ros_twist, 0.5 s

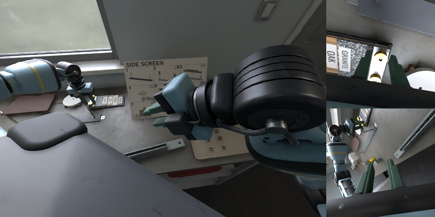R 313 138 328, -1 74 -67, 0 -67 -74, 26. L 400 644 47, 1 0 -100, -61 79 0, 34. Base. Head 29 49. Camera 172 37 553, 58 31 -75, 48 -88 0

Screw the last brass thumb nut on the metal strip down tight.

right_twist: {linear: {x: 0.000, y: 0.000, z: 0.000}, angular: {x: 0.00, y: 0.00, z: 0.00}}
right_gripper: {position: 0.026}
left_twist: {linear: {x: 0.001, y: 0.001, z: 0.000}, angular: {x: -0.01, y: 0.00, z: 2.02}}
left_gripper: {position: 0.034}
cmd_vel: {linear: {x: 0.000, y: 0.000}, angular: {z: 0.000}}
head: {pan: 0.00, tilt: 0.00}
